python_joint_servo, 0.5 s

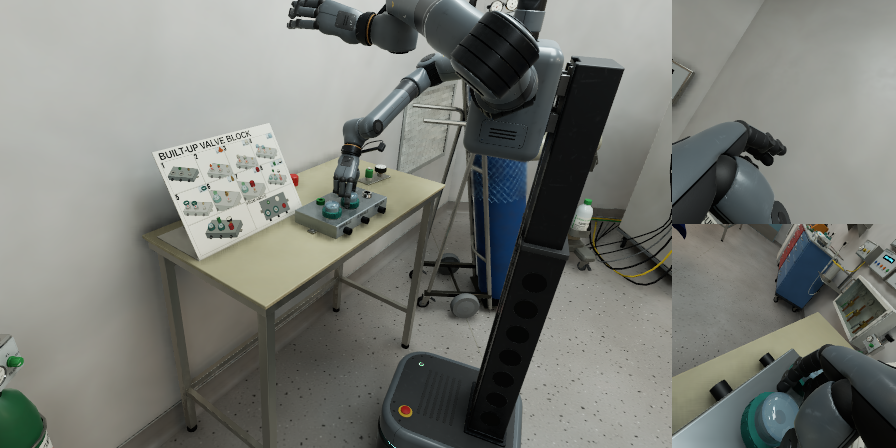R joints 63 51 -90 107 91 -33 -34, 457 -19 921, -1 0 -100, -6 100 0, 42, tips 17 6 124, 27 85 125, 6 44 75, -13 40 67. L joints -31 103 63 142 -141 50 -32, 494 166 1439, 74 -64 -21, -67 -67 -33, 96, tips 17 13 122, 29 -106 123, 6 -107 125, -18 -107 121. Torso joints 801. Base. Camera 30 1163 1493, 32 -82 -47, -92 -39 5
right.servo_j([1.107, 0.892, -1.573, 1.876, 1.590, -0.575, -0.602])
right.gripper.move(0.042)
right.move_thumb(0.017, 0.006, 0.124)
right.move_index(0.027, 0.085, 0.125)
right.move_middle(0.006, 0.044, 0.075)
right.move_ring(-0.013, 0.040, 0.067)
left.servo_j([-0.542, 1.799, 1.095, 2.479, -2.469, 0.876, -0.552])
left.gripper.move(0.096)
left.move_thumb(0.017, 0.013, 0.122)
left.move_index(0.029, -0.106, 0.123)
left.move_middle(0.006, -0.107, 0.125)
left.move_ring(-0.018, -0.107, 0.121)
torso.move(0.801)
base.move(0.000, 0.000, 0.000)

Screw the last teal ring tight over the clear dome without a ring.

right.servo_j([1.033, 0.944, -1.603, 1.969, 1.099, -0.490, -0.001])
right.gripper.move(0.040)
right.move_thumb(0.017, 0.004, 0.124)
right.move_index(0.027, 0.076, 0.125)
right.move_middle(0.006, 0.044, 0.076)
right.move_ring(-0.013, 0.041, 0.066)
left.servo_j([-0.540, 1.799, 1.097, 2.480, -2.467, 0.878, -0.551])
base.move(0.000, 0.000, 0.001)
